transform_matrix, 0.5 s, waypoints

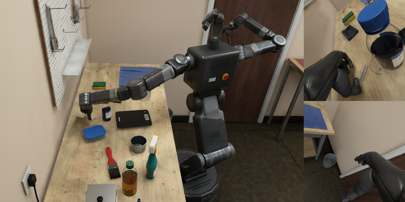R 331 -376 477, 0 0 -100, 95 30 0, 96, tips 15 -12 123, 21 106 124, 4 106 125, -13 107 122, -28 104 102. L 150 748 180, -1 0 -100, -97 23 0, 18, tips 17 -24 106, 17 -70 107, 6 -44 74, -10 -40 66, -21 -39 60. Base. Camera -1219 1054 1242, 73 -39 -56, -44 -90 5
right matrix: -0.300 0.954 0.003 0.331 0.954 0.300 -0.004 -0.376 -0.005 0.002 -1.000 0.477; gripper: 0.096; thumb: 0.015 -0.012 0.123; index: 0.021 0.106 0.124; middle: 0.004 0.106 0.125; ring: -0.013 0.107 0.122; little: -0.028 0.104 0.102
left matrix: -0.235 -0.972 -0.005 0.150 -0.972 0.235 -0.002 0.748 0.003 0.004 -1.000 0.180; gripper: 0.018; thumb: 0.017 -0.024 0.106; index: 0.017 -0.070 0.107; middle: 0.006 -0.044 0.074; ring: -0.010 -0.040 0.066; little: -0.021 -0.039 0.060
base: 0.000 0.000 0.000

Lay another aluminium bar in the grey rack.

left matrix: -0.222 -0.975 0.002 0.145 -0.975 0.222 0.002 0.730 -0.003 -0.001 -1.000 0.157; gripper: 0.019; thumb: 0.017 -0.023 0.106; middle: 0.006 -0.043 0.074; little: -0.021 -0.039 0.059
